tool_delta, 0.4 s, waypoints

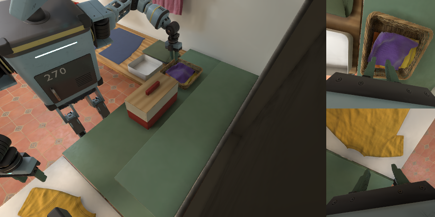R -469 634 179, 1 100 -8, -100 1 -4, 61. L 88 685 1028, 11 99 -8, 79 -13 -60, 27. Base. Camera 817, 1 78 63, 100 -1 0

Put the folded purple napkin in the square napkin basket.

R500500500500500501500 L494551436509500500527 B500500500
